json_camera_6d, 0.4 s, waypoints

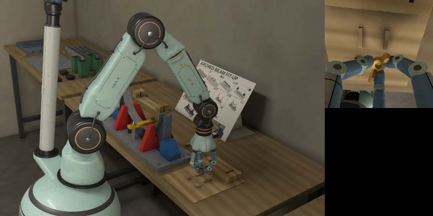R 147 227 1449, -1 92 40, 16 39 -91, 15, tips 0 -17 147, 13 8 146, -12 7 145. Base. Camera 1706, 4 -92 -40
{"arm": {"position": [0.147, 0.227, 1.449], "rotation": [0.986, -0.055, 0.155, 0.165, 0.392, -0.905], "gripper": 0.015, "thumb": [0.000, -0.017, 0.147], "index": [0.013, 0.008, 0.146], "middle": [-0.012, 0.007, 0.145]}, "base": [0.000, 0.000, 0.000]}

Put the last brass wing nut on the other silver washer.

{"arm": {"position": [0.123, 0.214, 1.458], "rotation": [0.676, -0.298, 0.674, 0.737, 0.289, -0.611], "gripper": 0.000, "thumb": [0.000, -0.003, 0.140], "index": [-0.001, -0.006, 0.136], "middle": [0.000, -0.001, 0.138]}, "base": [-0.001, 0.000, 0.000]}
